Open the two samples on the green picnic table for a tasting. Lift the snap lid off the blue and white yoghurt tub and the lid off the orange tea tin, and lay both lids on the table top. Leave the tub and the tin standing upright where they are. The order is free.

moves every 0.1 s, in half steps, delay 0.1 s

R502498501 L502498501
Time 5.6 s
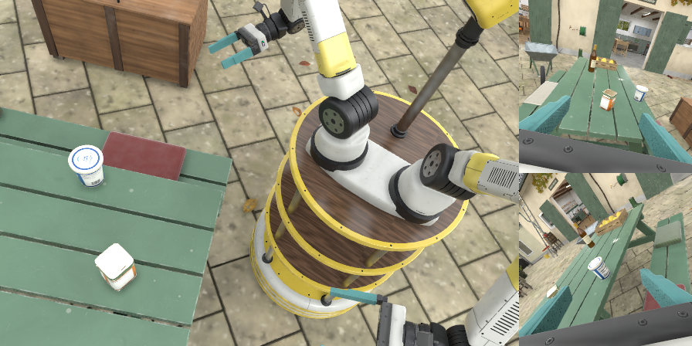C558 R502743497416529454466538586110e548647488 L566725301406525525526501596110e654640333

R497502497 L494502510500500498500
R487508491500496502500 L478508522501502496500
R477514483503494503500 L458514541504504491500
R470520476503492505500 L440522558505504486500
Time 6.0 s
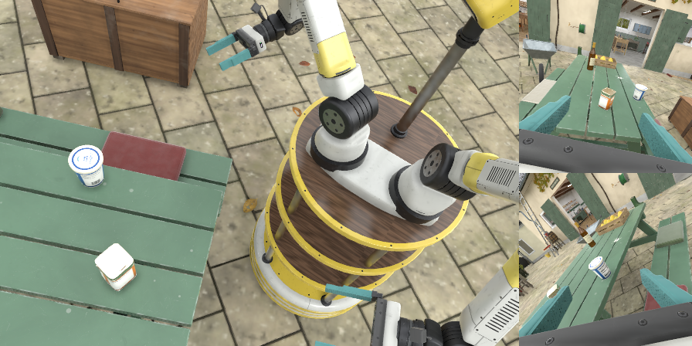C558 R501744496417529453465537586110e547647488 L564726303407526526527500596110e652639333

R462526470503492505500 L430526566504504485500
R453528468505490505500 L427528571504504485500
R450530465505488505500 L425528574504504483500
R450530463505488505500 L425528574502504483500
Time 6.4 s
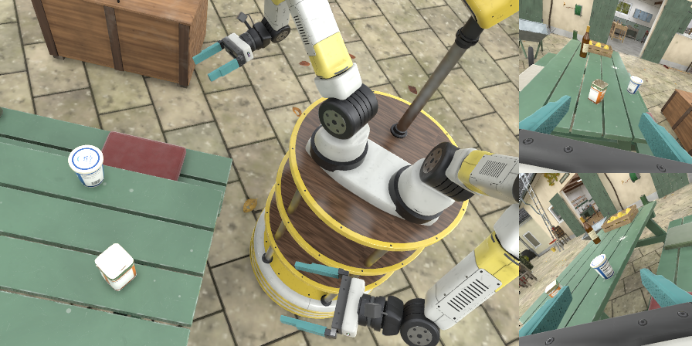C558 R490750489419528448457533584110e541652488 L546733319412536531530492595110e645638336

R452532462505490505500 L423528572500504484500
R452530462506490507500 L425528572498504484500
R452530462506488507500 L425526572499504486500
R452530464506488507500 L427526571497504486500
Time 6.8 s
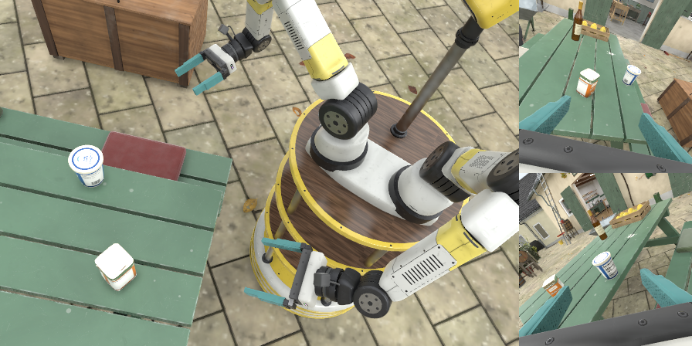C558 R479758480423526442448527581110e533658488 L529739335418547534532488594110e634638339

R452530462505488505500 L427528571495504487500
R452530462505490505500 L425528572495502487500
R452530462506490507500 L424526570493500489500
R452532464506490507500 L424526570491500490500
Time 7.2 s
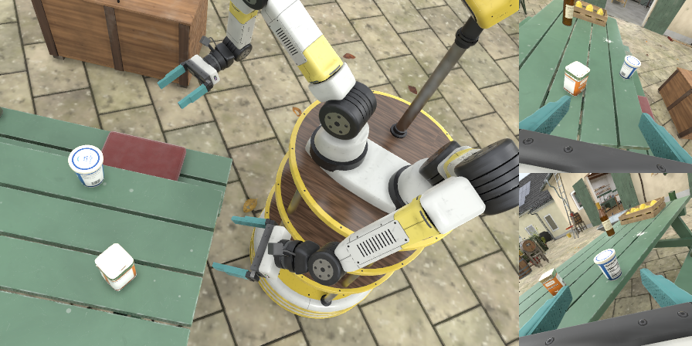C558 R467765472427526436440521577110e526664486 L512746350425556534533488594110e621641342

R452530464505488505500 L424526570492498492500
R450530463505488505500 L424526568494498493500
R452530464506490507500 L424524568492496494500e431526537
R452530462506490507500 L424524568492494494500e431528546
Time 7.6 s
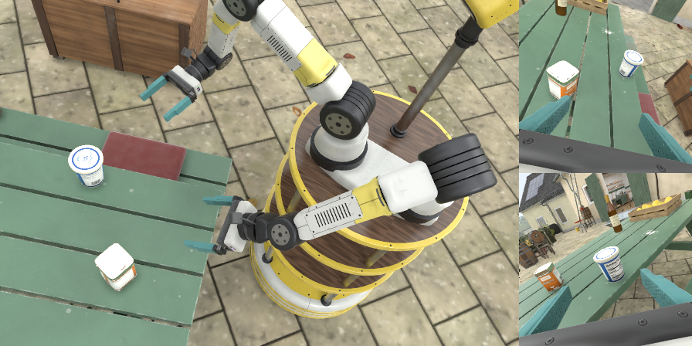C558 R456772464432525431432516572110e519672483 L494752365428563530532491594110e606646348

R452530464505488505500 L424524570493494496500
R452530462505488505500 L424524568493494498500
R452530462506490507500 L421524566491492498500
R452530464506490507500 L421524566492490500500
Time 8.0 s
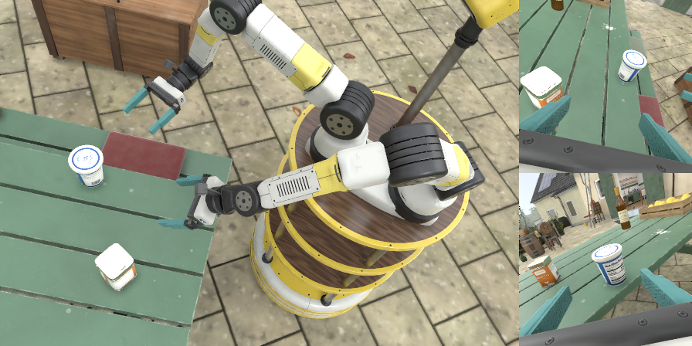C558 R445779455438525426425510566110e512681480 L476758381430567524527495596110e592652358

R452530464505490505500 L422522568494488501500
R452530464505490505500 L421520566495488503500
R455528466504490507500 L421522564495488503500
R459526469503490505500 L419522567495486505500
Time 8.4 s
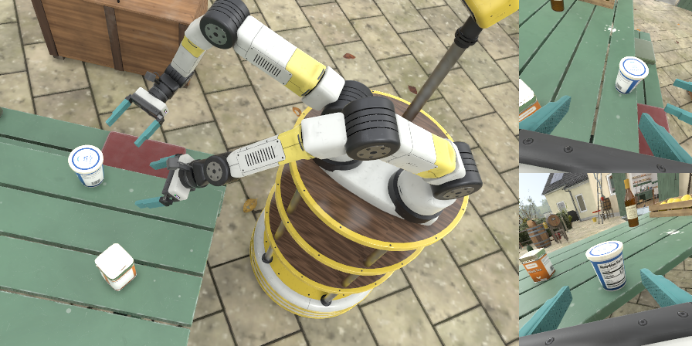C558 R433787447443525422420504559110e506690476 L459764396428568515519499598110e578661377

R470520476505492503500 L419520565498484509500
R477512483503496503500 L418518567499484513500
R487506491501498504500 L419518563499482515500
L421518564501484514500
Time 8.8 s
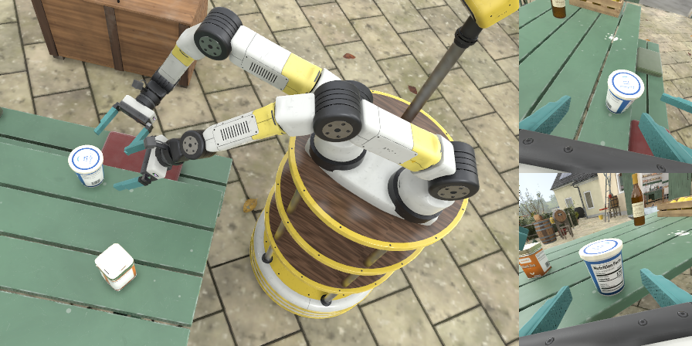C558 R427791442447525419417500555110e503698473 L441770410423564506508501600110e568675399

L435514555501486512500
L454510538500488510500
L473502523
L491498504501498504500
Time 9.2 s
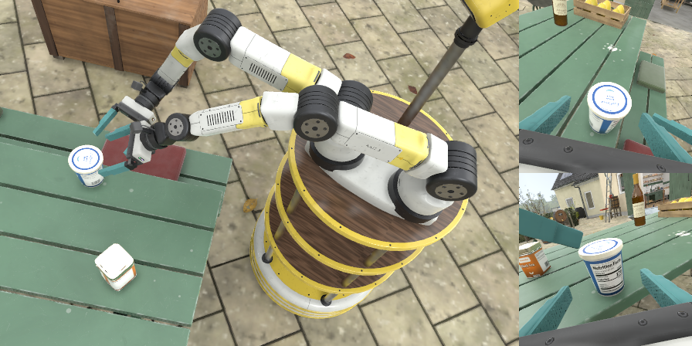C558 R426791442447525419417500555110e503699473 L428774421419559498498500600110e563694412

hold
hold
R502498500
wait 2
R504496501 L506496501
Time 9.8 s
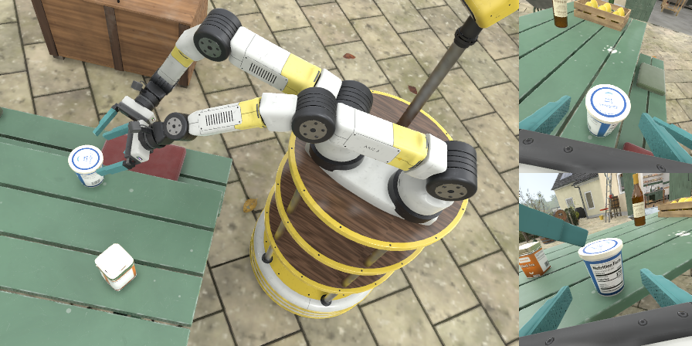C558 R426791442447525419417500555110e503699473 L427773421418558498498500600110e562697412

L508496500
hold
R502496500
hold
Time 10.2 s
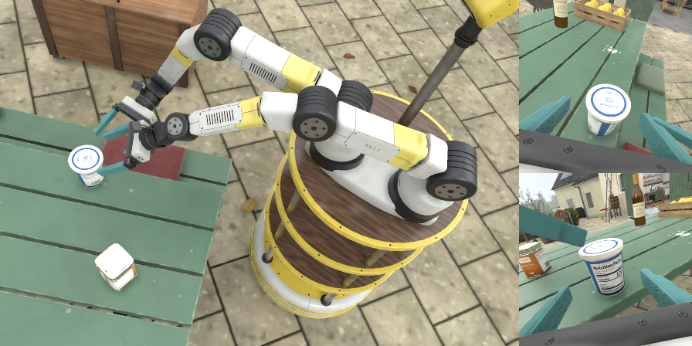C558 R427791442447525419417500555110e503699473 L427773421418558498498500600110e563696413

hold
hold
Le497506488
Le495506481
Le494506477
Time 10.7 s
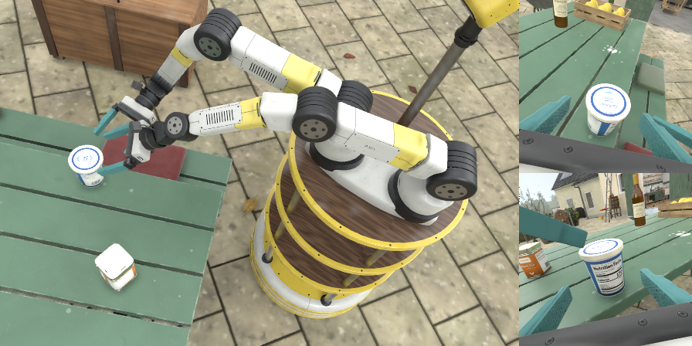C558 R426791442447525419417500555110e503699473 L427773421418558498498500600110e562696412

Le494506475
Le493508471
Le494510466
Le493512465
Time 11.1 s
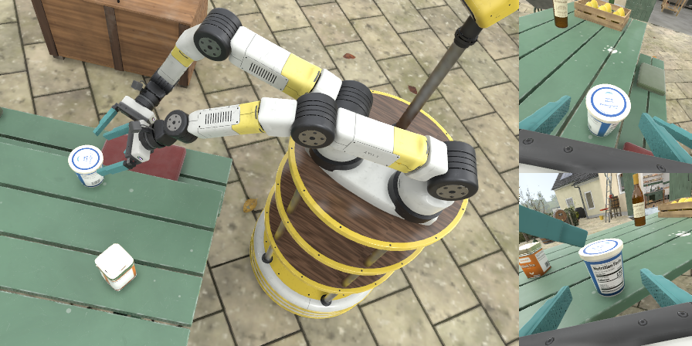C558 R426791442447525419417500555110e503699473 L427773421418558498498500600110e562696407

Le493514465
Le493516463
Le493520463
R502498500 Le493524465
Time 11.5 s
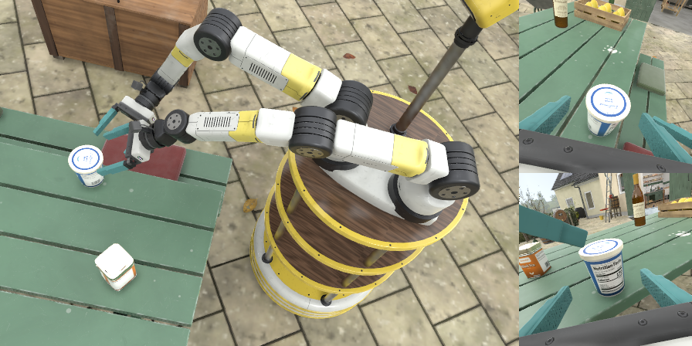C558 R427791442447525419416500555110e503699473 L427773421418558498498500600110e560698400

R495506489 L500502500499500504500
R485516473 L494508501500500508500
R470526452502500500500 L484520504500500510500
R457534434 L474528502499500513500
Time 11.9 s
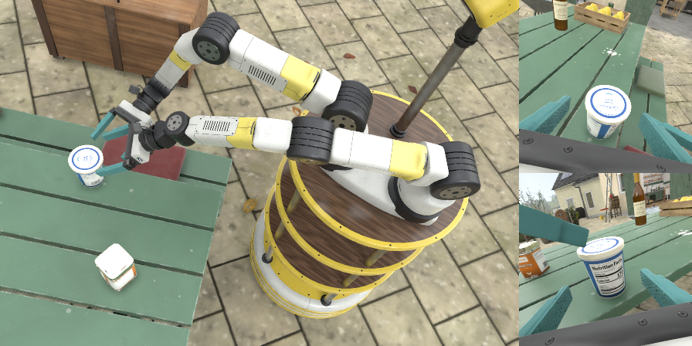C558 R424794438447526419416500555110e502701472 L426775421416555498498500600110e560701396

R456534430 L476530502499500513500
R462526435 L480524503
R469514450 L486516501499500504500
R480508468 L490512500
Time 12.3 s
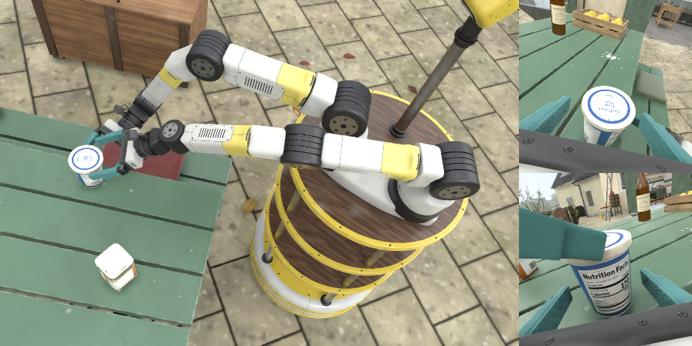C558 R414801423447526419416500555110e498709464 L419781422413549498497500600110e559714401

R492502483 L496506501
hold
R502496501
hold
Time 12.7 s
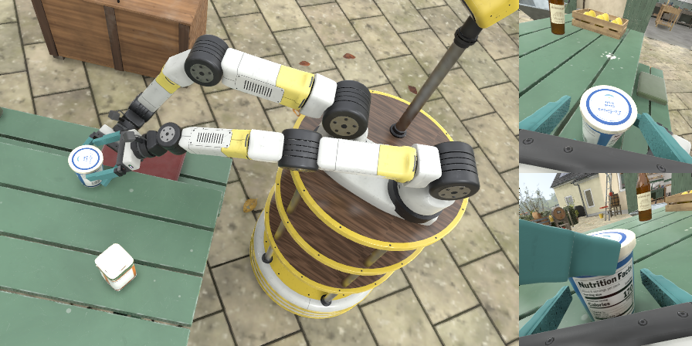C558 R412802420447526419416500555110e497711462 L418783422413549498498501600110e559721403

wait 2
L508496498
L508496500
L508496500
hold
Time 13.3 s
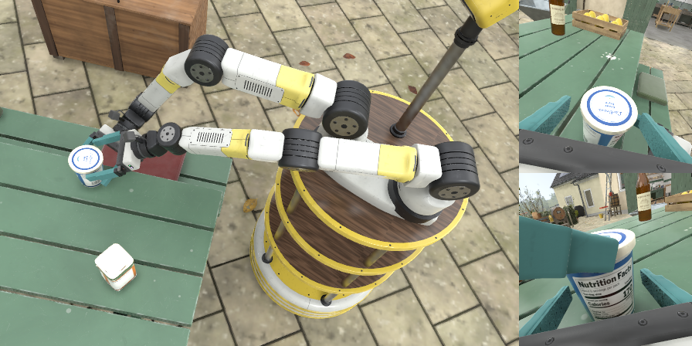C558 R412802420447526419416500555110e497711462 L418783422413549498498501600110e559721403

R502496501
hold
R504498501500500500463
hold
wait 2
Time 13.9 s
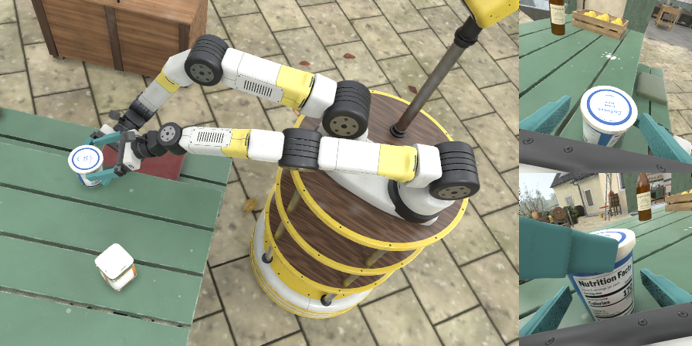C558 R412802420447526419416500555110e497711462 L418783422413549498498501600110e559720403

hold
R502496500
hold
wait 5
R508494498
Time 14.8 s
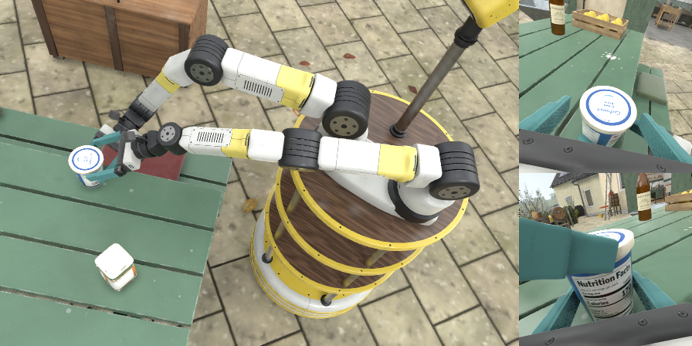C558 R412802420447526419416500555080e497711462 L418783422413549498498501600110e559720403

R516492498e499494494
R524492496e499490494
R528496495
R526498496
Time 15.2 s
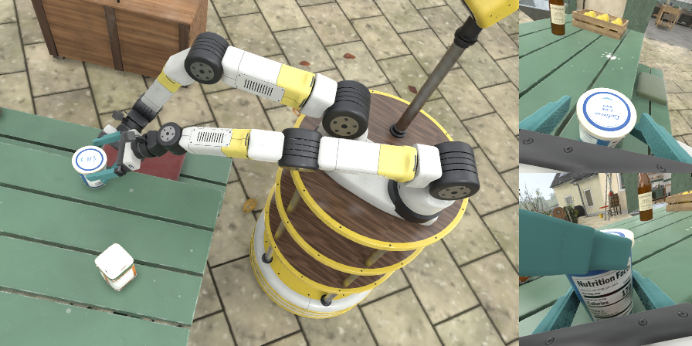C558 R415801420447526420417500555080e497709461 L418783422413549498498501600110e559720403

R520498499
hold
hold
hold
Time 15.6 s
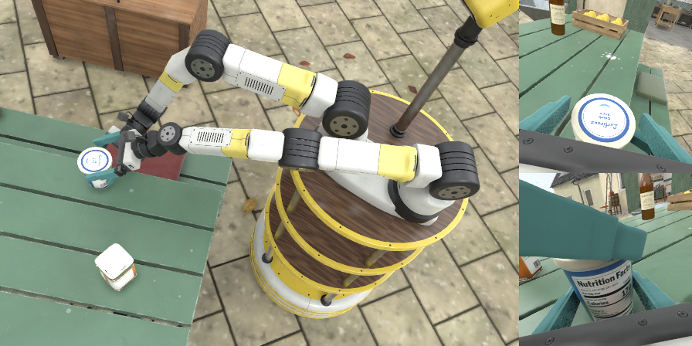C558 R419801419447526420417500555080e498707462 L418783422413549498498501600110e559720403

hold
L508496500500500502480
hold
L506496501
hold
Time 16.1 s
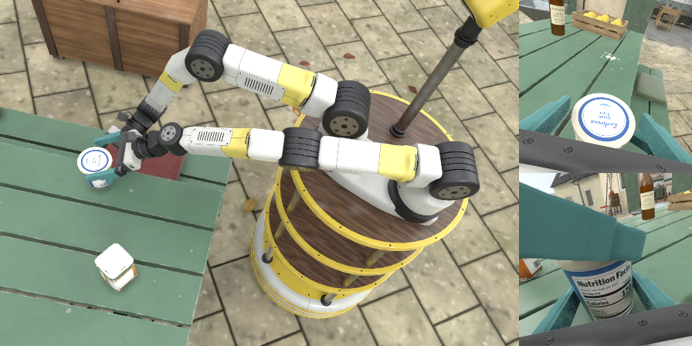C558 R419801419447526419416500555080e498707462 L418783422412548498498500600103e559720402

R504496499
hold
hold
L506498501500500500504
hold
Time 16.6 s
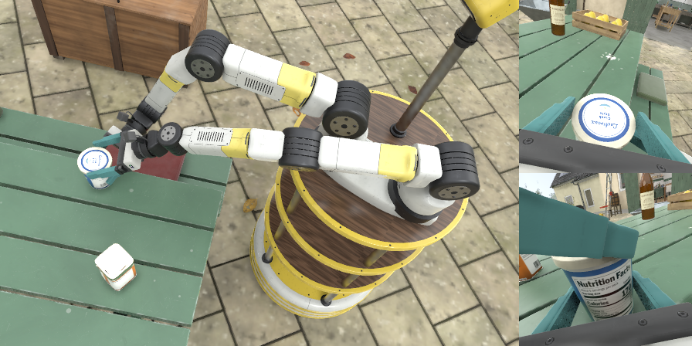C558 R419801419447527419417500555080e498707462 L418783422412548498498501600097e559720402

hold
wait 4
L506492501
L506488501
L506482501
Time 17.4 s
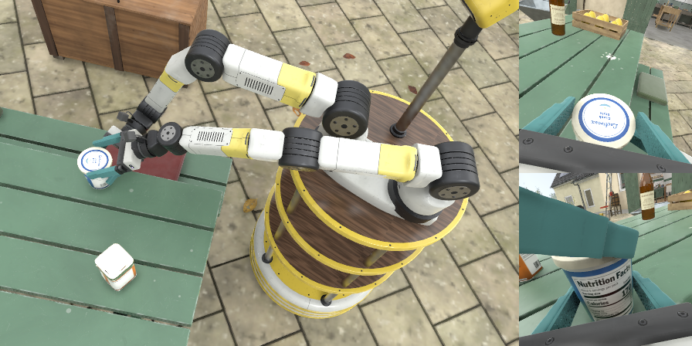C558 R419801419447526419416500555080e498707462 L418783422413548497497501600097e559720402

L506478501
L504470501
L504464501
L506472501
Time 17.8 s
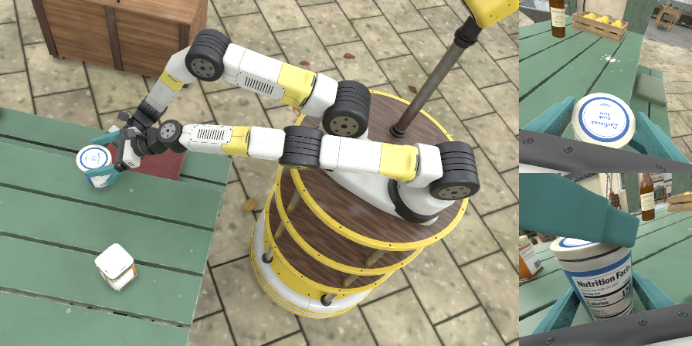C558 R419801419447526419416500555080e498706462 L418778422412548497497501600097e559717402

L508484498
hold
L506496501
hold
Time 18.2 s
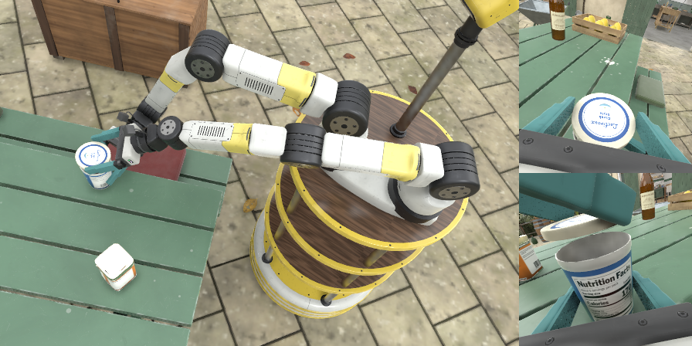C558 R419801419447526419416500555080e498707462 L418776422413548498498500600097e559713401

hold
R496496501 L521498485500494500500
R488494503 L537498464500488500500
R483496504 L554494442500480500500
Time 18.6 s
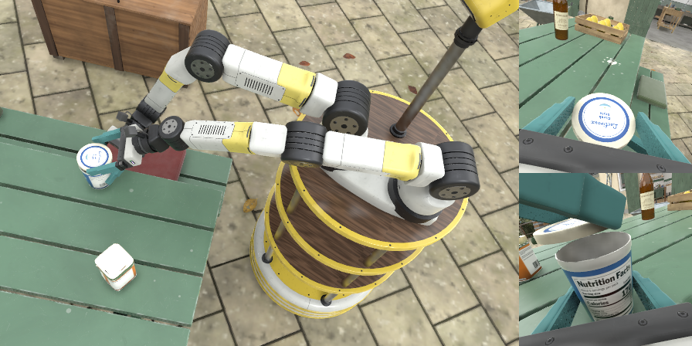C558 R418801419447526419416500555080e498707462 L419776421413548496496500600097e559711401

R477496506 L568498424500472500500
R478498503 L574508414500468500500
R486500503 L572524417500468500500
R494500501 L560554432500474498500
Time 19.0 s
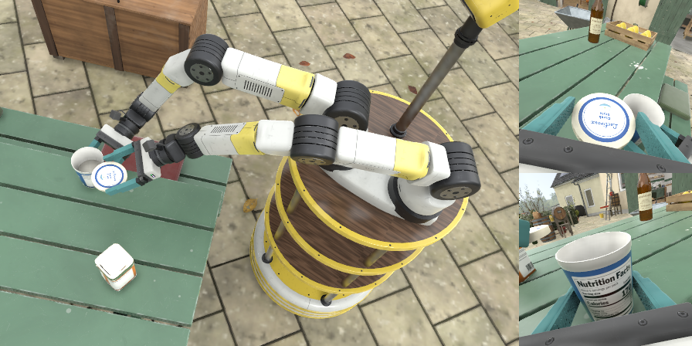C558 R413801420447526419416500555080e497710461 L434777403415548478475500597097e561696393

L544582452500482498500
L524600473500488500500
L510600491
L506580501
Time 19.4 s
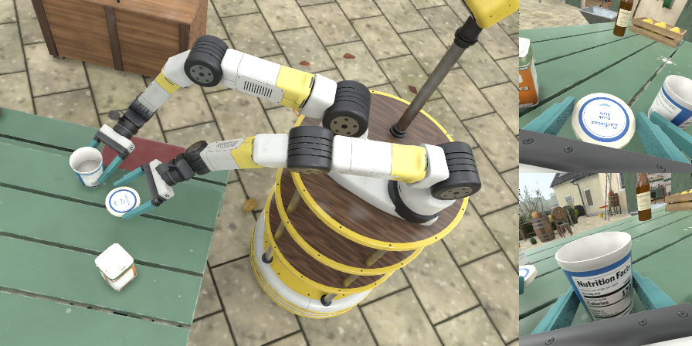C558 R412802420447527420417500555080e497711461 L441795394419548468464500593097e559702391

L504558501
L502538500
L504526499
L504510501
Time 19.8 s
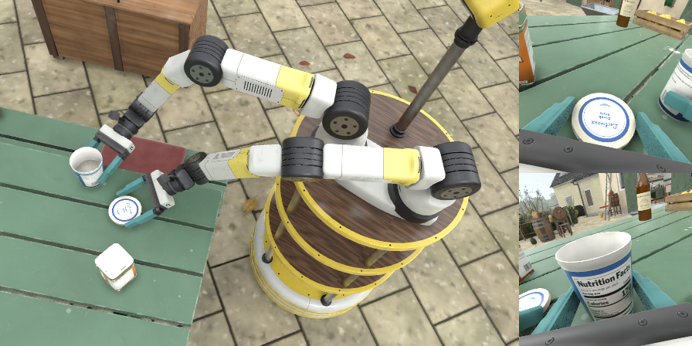C558 R412802420447527420416500555080e497711461 L441808394418548468464500593097e558715392

L502502501
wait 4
R502498501
hold
hold
R502498501500500500531 L502500501500500500513
hold
hold
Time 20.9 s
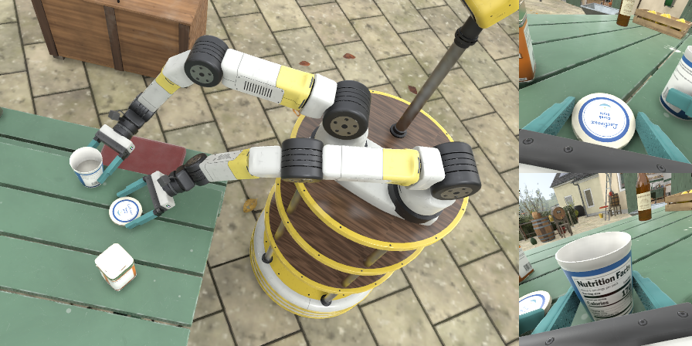C558 R412802420447526419416500555080e497711461 L441808394418548468464500593097e558717392

hold
hold
hold
hold
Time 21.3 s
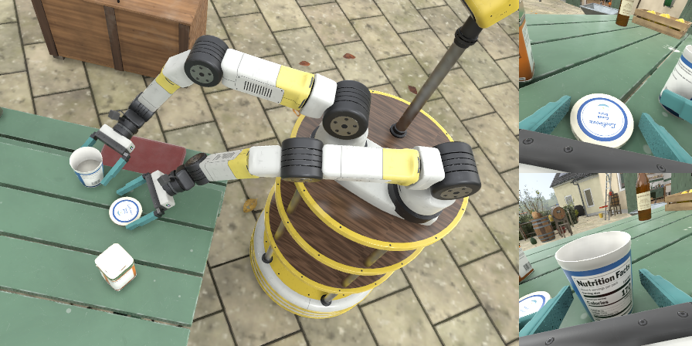C558 R412802420447527419416500555110e497711461 L441808395418548468464500593110e558717393

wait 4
R512492514 L503492495
R524486531 L503482495
R538476555 L507468494500498500500
R549468568 L512462489498496500500
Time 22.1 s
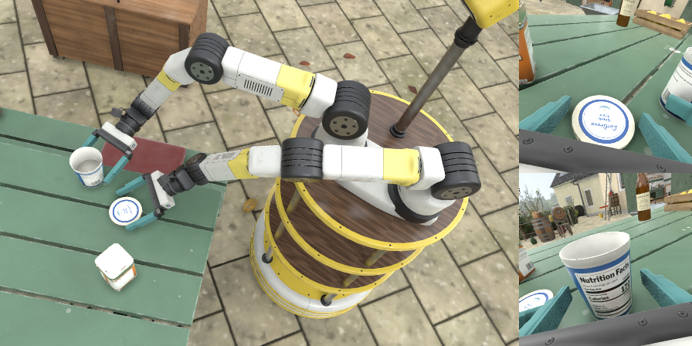C558 R414801423447527420417500555110e498709463 L441807394418548468464500593110e558715392

R555452567502500500500 L517458475497490503500
R558438554503500497500 L525460465497484505500
R555422530505500495500e522406497 L531462458497480505500
R549414500508502492500 L532468455497480505500
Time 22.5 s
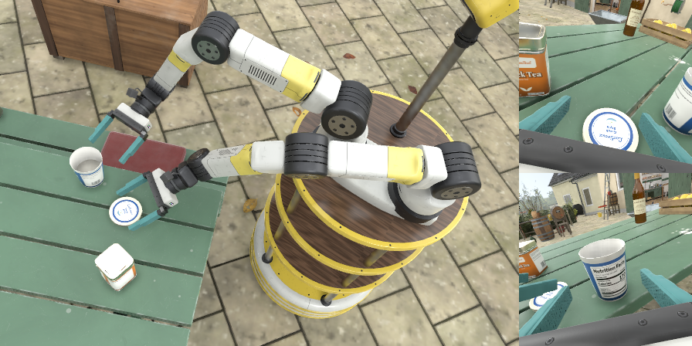C558 R425791437446528420417500556110e502696470 L444799389420546462457501590110e559708390

R541420465514502488500 L534474453495480505500e502484501
R536434438516502488500 L534476453496478507500e501488504
R531454416518502488500 L532480455496478507500
R527470407519502485500 L532482453495480505500
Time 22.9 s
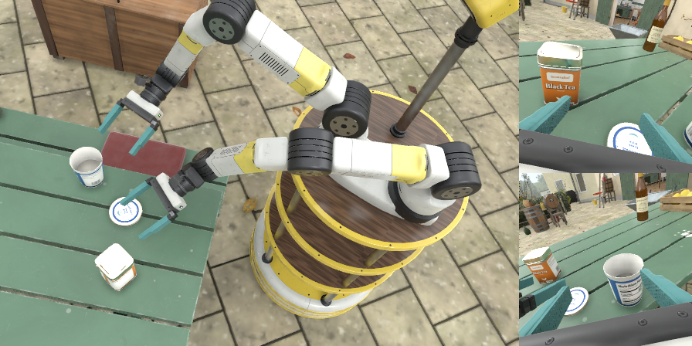C558 R434775432447539425418501558110e509671462 L451793379425541448444501583110e559702389

R522482402519504485500 L532484453495480505500
R519490401517504486500 L533484457497480505500
R519494399517504486500 L530488464497482505500
R517496399518504488500 L524488470497486505500
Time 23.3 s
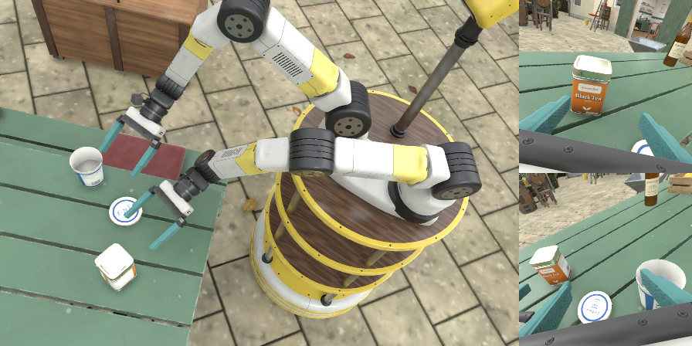C558 R439771413450553432420501560110e515657447 L457790370431537438433501574110e560701388

R517498399518504488500 L517494477497490503500
R517496399517504486500 L513494485499492502500
R517496401519504485500
R517496401519504487500
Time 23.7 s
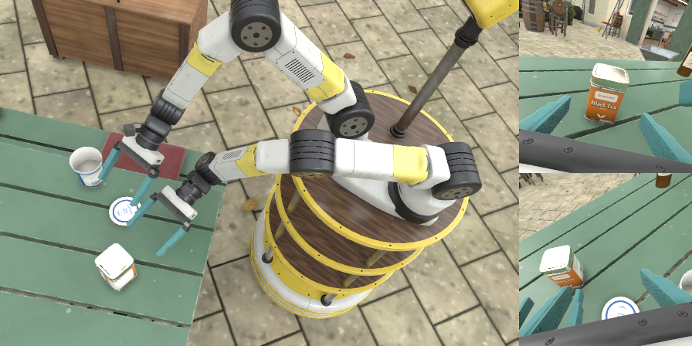C558 R442771391454566441422502563110e521650433 L461789364436534431426500568110e560701387

R519496399518502488500 L502498501
R517498401518504488500e513502427
R516498406518504488500e522506394
R517496409516504488500e535512372
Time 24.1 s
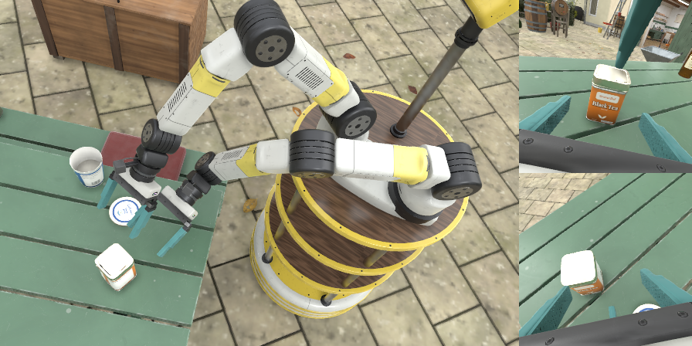C558 R445770366461580454424501565110e524648419 L462789364437534430426500567110e560701387

R514496429512504491500
R511496452509504494500
R507496478
R504496493501500498500
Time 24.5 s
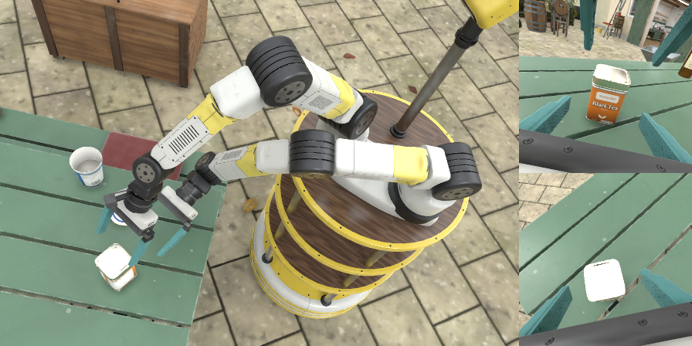C558 R448770350466586462426500567110e532650397 L462789364437534430426500567110e560701387

hold
hold
hold
hold
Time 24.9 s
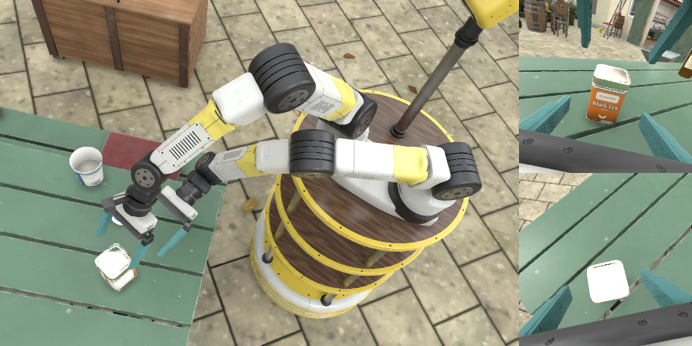C558 R448770349467587463426500567110e532651395 L462789364437534430426500567110e560701387

R504498501 L500498502
L499498502
hold
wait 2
R500506498 L494504491
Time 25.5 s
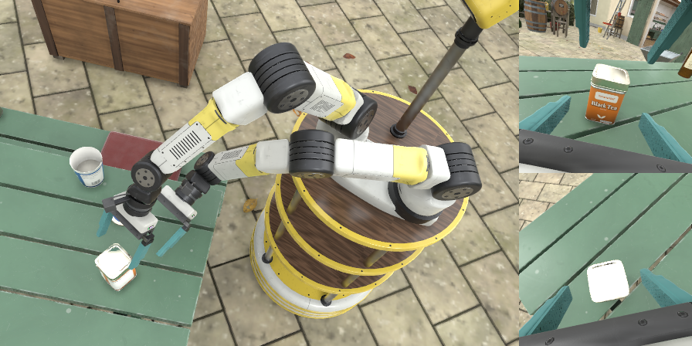C558 R448770349467587463426500567110e532650395 L461789364437534430426500567110e560701387

R497514495 L485514481
R494524491 L474526467
R491532490 L465534457
R491536488500502502500 L457536449
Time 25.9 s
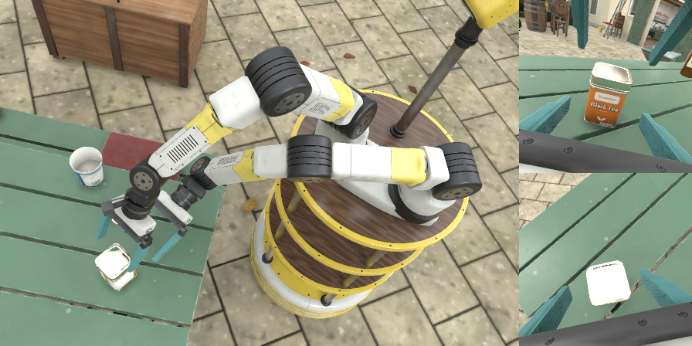C558 R447773348467587463426500567110e530653394 L457792360437534430425500567110e559707386

R491536488 L454532447
R494530491 L460524454
R497522495 L469516464
R499514496498500500500 L479510474
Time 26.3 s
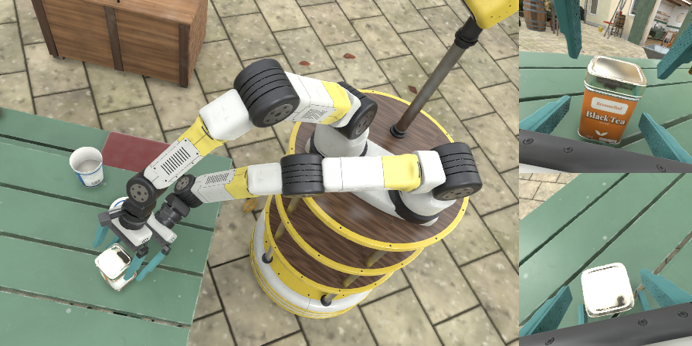C558 R445781346466587464426500568110e526659392 L448799350438534430425500566110e559722384

R500512498 L488506482
R500508498 L494502491
hold
hold
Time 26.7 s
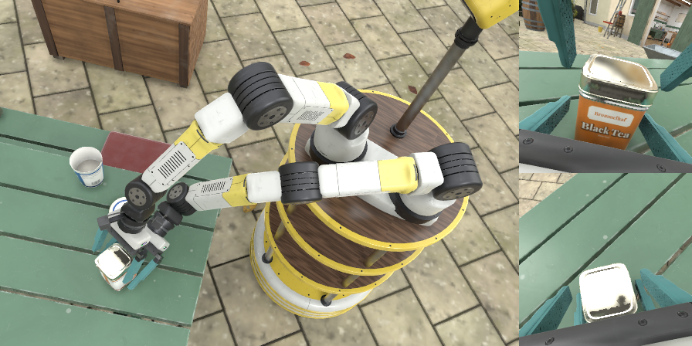C558 R444785345466587463426500567110e524661392 L444802344437534430425500567110e559729384

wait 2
R502496501500500500463 L504498501500500500460
L504498501500500500460
L504496501500500500460
hold
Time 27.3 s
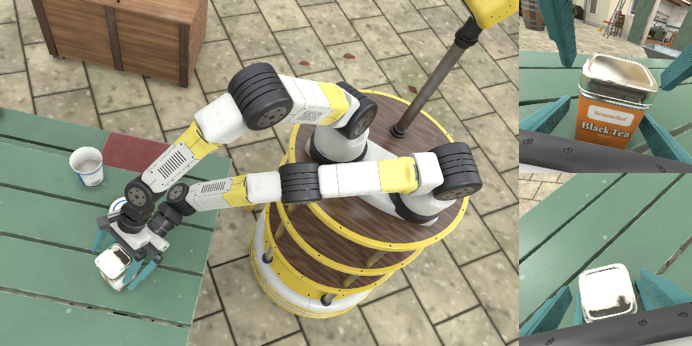C558 R444785345466587463426500568110e524661392 L444802344437534430426500567110e559729384

hold
L502498501500500500468
hold
hold
